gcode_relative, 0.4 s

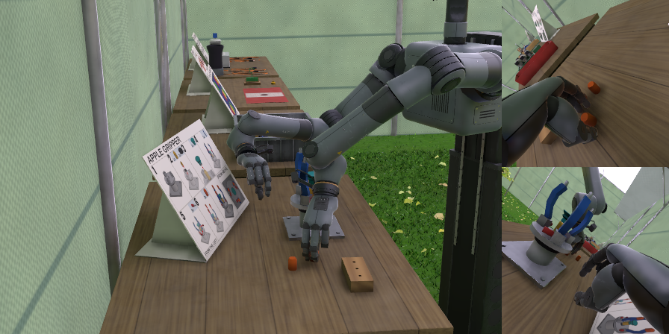R 640 -85 931, 9 49 -86, 15 85 50, 16, tips 16 24 123, 26 69 125, 6 44 75, -13 40 66. L 645 215 876, 0 0 -100, -67 -74 0, 38, tips 17 -19 123, 26 -74 124, 6 -74 125, -13 -40 67. Base. Camera 1336 1392 1510, -39 -87 -29, -91 42 -2

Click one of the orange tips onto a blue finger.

T1 G91 G1 X0.0 Y0.0 Z0.0 A0.0 B0.0 C0.0 S15.8
T2 G91 G1 X0.0 Y0.0 Z0.0 A0.0 B0.0 C0.0 S27.6
T2 M100 (thumb) -0.1 -5.1 0.0
T2 M100 (index) -0.3 4.6 0.0
T2 M100 (middle) 0.0 7.2 -0.9
